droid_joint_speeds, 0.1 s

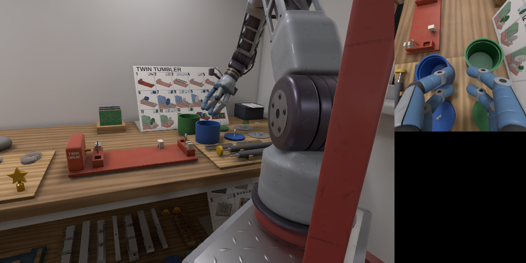R joints 50 38 92 34 73 -32, 738 -322 111, 22 56 -80, 84 -52 -13, 22, tips 18 -19 146, 18 19 147, -18 19 147, -18 -19 147. Torso joints 382. Base. Camera 205 420 290, 60 -75 -28, -78 -63 3

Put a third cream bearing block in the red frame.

[0.01, 0.21, 0.00, 0.06, -0.14, -0.17, 0.82, 0.000, 0.000, 0.000, 0.000, 0.000, 0.000, 0.000, 0.000, 0.000, 0.000, 0.000, 0.000, 0.000, 0.000, 0.000, 0.00]
